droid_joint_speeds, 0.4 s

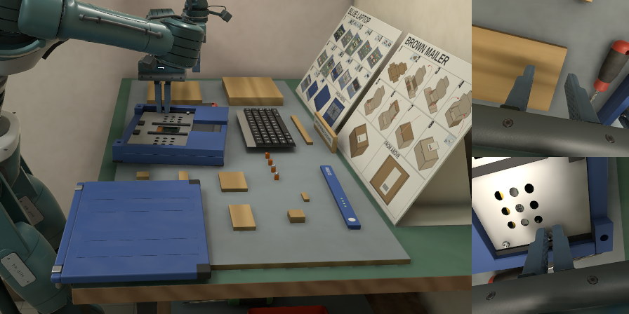R joints 74 -7 -92 84 -106 88 17, 357 131 53, 1 1 -100, -96 27 -1, 8. L joints 104 56 -116 98 -84 75 32, 472 305 113, 0 0 -100, -14 -99 0, 39. Torso joints 421. Base. Camera 151 -1304 506, 25 90 -37, 97 -25 3

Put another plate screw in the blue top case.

[0.03, 0.00, 0.03, 0.02, 0.03, 0.03, 0.01, 0.79, 0.00, 0.00, 0.00, 0.00, 0.00, 0.00, 0.00, 0.65, 0.000, 0.000, 0.000, 0.000]
